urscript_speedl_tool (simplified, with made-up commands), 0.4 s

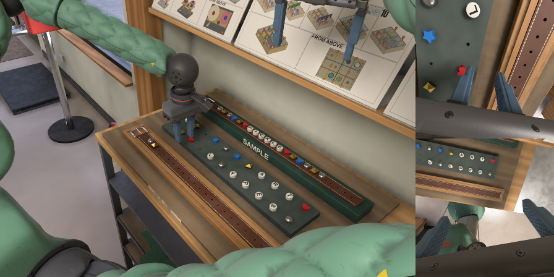R 180 223 572, 0 100 0, 88 0 -47, 110. L -63 605 833, 0 100 0, -79 0 -62, 33. Camera 683, 1 59 80, 100 -1 0

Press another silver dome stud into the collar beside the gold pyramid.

right: speedl(in_tool([-0.001, 0.000, 0.000, 0.00, 0.00, 0.00]), a=5)
right: rq_move(0)
left: speedl(in_tool([0.122, -0.144, 0.001, 0.00, 0.00, 0.00]), a=5)
left: rq_move(179)
